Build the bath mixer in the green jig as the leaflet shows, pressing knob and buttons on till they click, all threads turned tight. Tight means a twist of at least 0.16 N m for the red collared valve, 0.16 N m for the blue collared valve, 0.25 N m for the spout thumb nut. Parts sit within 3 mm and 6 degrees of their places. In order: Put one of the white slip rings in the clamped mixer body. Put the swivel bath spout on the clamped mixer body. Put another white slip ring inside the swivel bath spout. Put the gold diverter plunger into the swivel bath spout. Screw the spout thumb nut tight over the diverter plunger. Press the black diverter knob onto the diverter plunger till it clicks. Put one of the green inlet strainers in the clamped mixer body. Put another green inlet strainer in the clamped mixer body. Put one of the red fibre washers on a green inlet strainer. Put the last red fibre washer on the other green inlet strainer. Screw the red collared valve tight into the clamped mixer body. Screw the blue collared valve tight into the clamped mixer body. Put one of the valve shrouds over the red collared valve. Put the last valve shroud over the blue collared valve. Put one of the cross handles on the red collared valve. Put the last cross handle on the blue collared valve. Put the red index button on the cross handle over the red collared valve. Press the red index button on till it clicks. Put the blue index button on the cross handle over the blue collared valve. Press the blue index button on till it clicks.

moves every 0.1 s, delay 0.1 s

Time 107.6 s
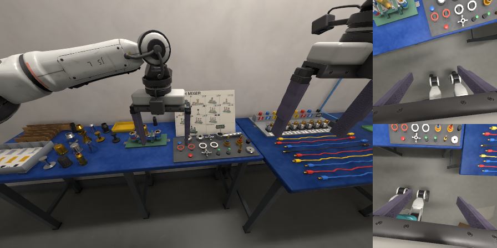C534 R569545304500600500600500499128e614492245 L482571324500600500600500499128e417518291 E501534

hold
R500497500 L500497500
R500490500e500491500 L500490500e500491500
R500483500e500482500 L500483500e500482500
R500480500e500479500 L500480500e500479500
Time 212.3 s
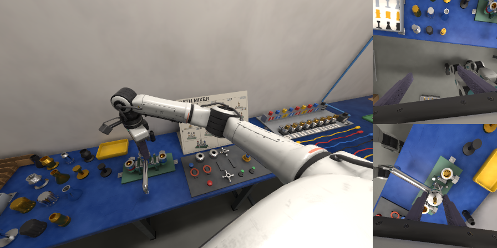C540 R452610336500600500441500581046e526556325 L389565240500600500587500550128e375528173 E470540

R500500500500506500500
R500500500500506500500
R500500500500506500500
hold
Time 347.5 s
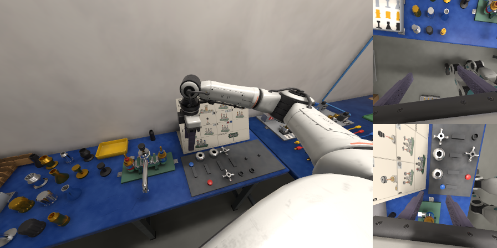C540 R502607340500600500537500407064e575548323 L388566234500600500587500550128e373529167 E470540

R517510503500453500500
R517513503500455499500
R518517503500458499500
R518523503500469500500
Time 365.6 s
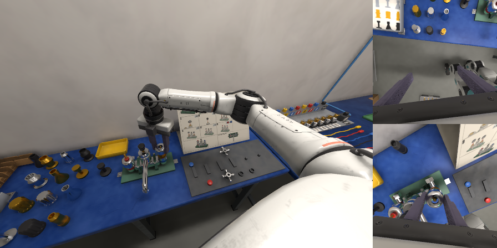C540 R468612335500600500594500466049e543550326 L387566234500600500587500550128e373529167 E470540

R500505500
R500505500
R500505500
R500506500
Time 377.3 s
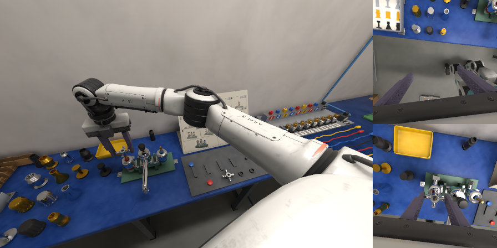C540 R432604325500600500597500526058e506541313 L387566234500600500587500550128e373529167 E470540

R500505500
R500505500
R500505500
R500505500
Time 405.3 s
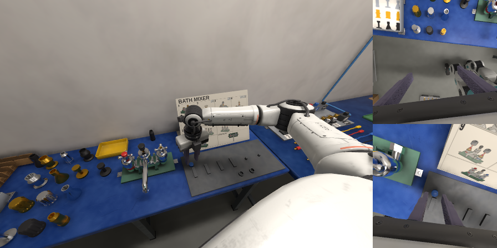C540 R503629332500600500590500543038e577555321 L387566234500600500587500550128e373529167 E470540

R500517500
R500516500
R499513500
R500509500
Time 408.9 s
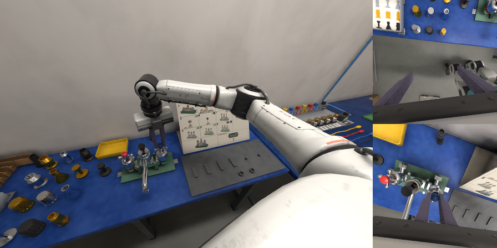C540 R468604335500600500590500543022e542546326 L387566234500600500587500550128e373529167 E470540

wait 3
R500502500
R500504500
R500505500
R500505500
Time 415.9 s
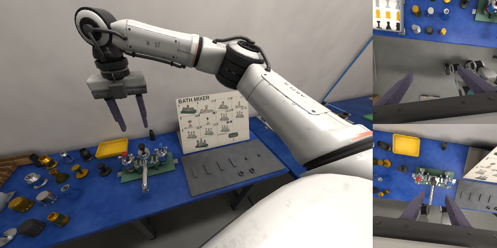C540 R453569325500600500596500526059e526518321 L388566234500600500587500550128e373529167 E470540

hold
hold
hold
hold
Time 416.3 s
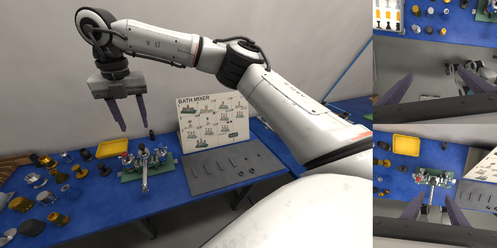C540 R453569325500600500596500526059e526518321 L387566234500600500587500550128e373529167 E470540

hold
hold
hold
hold
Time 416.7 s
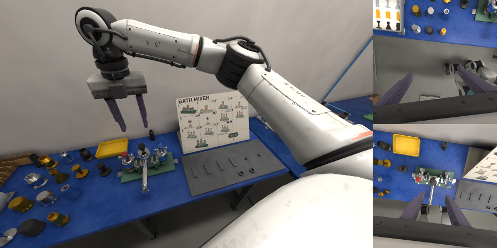C540 R453569325500600500596500526059e526518321 L387566234500600500587500550128e373529167 E470540

done
